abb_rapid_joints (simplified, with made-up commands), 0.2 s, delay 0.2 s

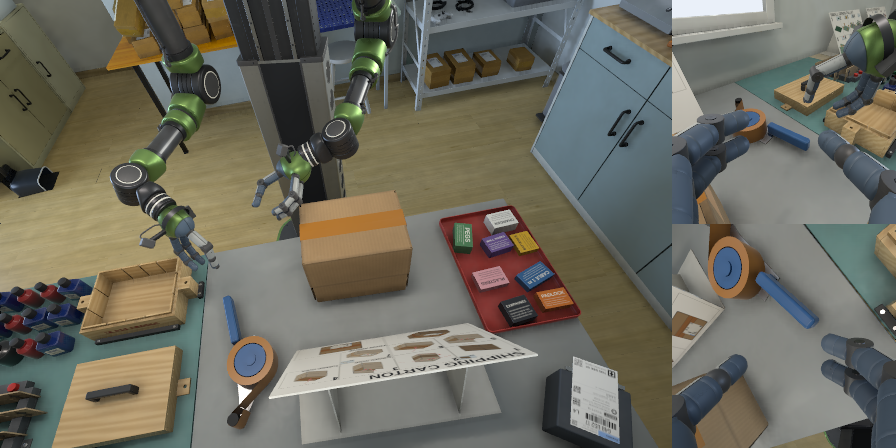R joints 7 -13 104 67 -70 85, 470 -120 952, 36 35 -86, -26 -85 -45, 59, tips 0 -39 145, 12 38 147, -12 38 146. L joints -13 -38 115 80 -54 0, 356 32 1027, 86 -45 -26, -49 -87 -11, 55, tips 0 37 145, 12 -36 147, -12 -36 147. Torso joints 782. Base. Camera 842 306 1611, -59 -15 -79, -11 99 -11
T_ROB_R: MoveAbsJ [7.3,-13.4,103.6,66.7,-70.3,84.8], v10, fine, tool0;
T_ROB_R: g_MoveTo 59.4;
T_ROB_R: Set_thumb [0.0,-38.7,145.0];
T_ROB_R: Set_index [11.5,38.0,146.8];
T_ROB_R: Set_middle [-11.5,37.7,146.4];
T_ROB_L: MoveAbsJ [-13.2,-38.3,115.4,79.9,-54.1,-0.1], v10, fine, tool0;
T_ROB_L: g_MoveTo 55.3;
T_ROB_L: Set_thumb [0.0,36.7,145.3];
T_ROB_L: Set_index [11.5,-35.8,146.5];
T_ROB_L: Set_middle [-11.5,-35.7,146.6];
Set_torso [781.6];
Set_base [0.0,0.0,0.0];

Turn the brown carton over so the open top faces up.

T_ROB_R: MoveAbsJ [15.3,-8.3,89.9,78.2,-72.8,104.3], v300, fine, tool0;
T_ROB_R: g_MoveTo 59.6;
T_ROB_R: Set_thumb [0.0,-38.9,145.1];
T_ROB_R: Set_index [11.5,38.5,146.7];
T_ROB_L: MoveAbsJ [-13.1,-38.3,115.3,79.9,-54.1,-0.2], v10, fine, tool0;
T_ROB_L: g_MoveTo 55.5;
T_ROB_L: Set_thumb [0.0,37.2,145.1];
T_ROB_L: Set_index [11.5,-35.4,146.4];
T_ROB_L: Set_middle [-11.5,-36.0,146.7];
Set_base [0.1,-0.1,0.0];
